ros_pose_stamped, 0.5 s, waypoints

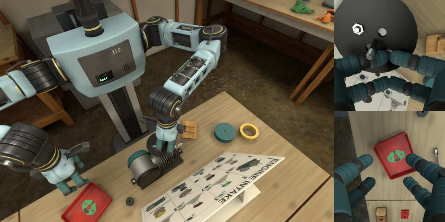R 411 -266 216, 0 0 -100, 100 0 0, 41, tips 18 -29 131, 19 29 131, -19 28 131, -19 -29 131. L 460 38 181, -1 0 -100, -64 77 1, 0, tips 19 8 109, 19 -9 109, -19 -5 108, -19 5 108. Base. Camera 706 -87 723, -54 28 -79, 54 84 -7
right_pose: {position: {x: 0.4106, y: -0.2656, z: 0.2165}, orientation: {x: -0.707, y: -0.707, z: -0.001, w: 0.001}}
right_gripper: {position: 0.0414}
right_thumb: {thumb_x: 0.0183, thumb_y: -0.0287, thumb_z: 0.1312}
right_index: {index_x: 0.0186, index_y: 0.0289, index_z: 0.1310}
right_middle: {middle_x: -0.0186, middle_y: 0.0284, middle_z: 0.1310}
right_ring: {ring_x: -0.0186, ring_y: -0.0287, ring_z: 0.1308}
left_pose: {position: {x: 0.4602, y: 0.0384, z: 0.1811}, orientation: {x: 0.341, y: -0.940, z: -0.001, w: 0.004}}
left_gripper: {position: 0.0002}
left_thumb: {thumb_x: 0.0186, thumb_y: 0.0079, thumb_z: 0.1091}
left_index: {index_x: 0.0186, index_y: -0.0085, index_z: 0.1090}
left_middle: {middle_x: -0.0186, middle_y: -0.0055, middle_z: 0.1076}
left_ring: {ring_x: -0.0186, ring_y: 0.0055, ring_z: 0.1077}
base: {forward: 0.0000, left: 0.0000, turn_left: 0.000}

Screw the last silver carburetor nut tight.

right_pose: {position: {x: 0.4108, y: -0.2656, z: 0.2165}, orientation: {x: -0.707, y: -0.707, z: -0.001, w: 0.001}}
right_gripper: {position: 0.0418}
right_thumb: {thumb_x: 0.0183, thumb_y: -0.0290, thumb_z: 0.1312}
right_index: {index_x: 0.0186, index_y: 0.0287, index_z: 0.1311}
right_middle: {middle_x: -0.0186, middle_y: 0.0286, middle_z: 0.1308}
right_ring: {ring_x: -0.0186, ring_y: -0.0288, ring_z: 0.1306}
left_pose: {position: {x: 0.4628, y: 0.0351, z: 0.1796}, orientation: {x: 0.241, y: -0.971, z: -0.001, w: 0.001}}
left_gripper: {position: 0.0000}
left_thumb: {thumb_x: 0.0186, thumb_y: -0.0011, thumb_z: 0.1021}
left_index: {index_x: 0.0186, index_y: 0.0045, index_z: 0.0990}
left_middle: {middle_x: -0.0186, middle_y: 0.0046, middle_z: 0.0996}
left_ring: {ring_x: -0.0186, ring_y: -0.0047, ring_z: 0.0996}
